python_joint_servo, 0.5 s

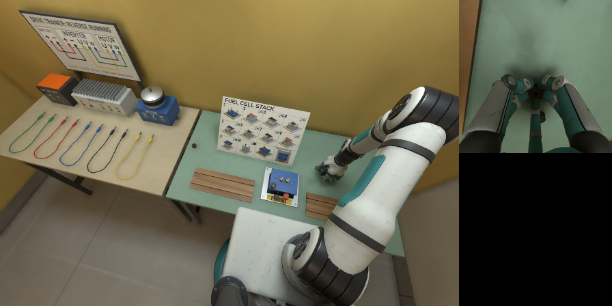R joints 22 53 105 0 22 5, 521 -183 17, 0 0 -100, 89 -45 0, 22, tips 0 -19 146, 18 -6 147, 12 16 146, -11 15 146, -18 -6 146. Torso joints 838. Base. Camera 9 202 909, 50 13 -86, 25 -97 0
arm.servo_j([0.380, 0.920, 1.831, 0.007, 0.392, 0.084])
arm.gripper.move(0.022)
arm.move_thumb(0.000, -0.019, 0.146)
arm.move_index(0.018, -0.006, 0.147)
arm.move_middle(0.012, 0.016, 0.146)
arm.move_ring(-0.011, 0.015, 0.146)
arm.move_little(-0.018, -0.006, 0.146)
torso.move(0.838)
base.move(0.000, 0.000, 0.000)

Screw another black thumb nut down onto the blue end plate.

arm.servo_j([0.367, 0.779, 1.907, 0.002, 0.458, -0.205])
arm.gripper.move(0.006)
arm.move_thumb(0.000, -0.010, 0.142)
arm.move_index(0.003, -0.002, 0.139)
arm.move_middle(0.004, 0.006, 0.140)
arm.move_ring(-0.003, 0.004, 0.139)
arm.move_little(-0.006, -0.001, 0.139)
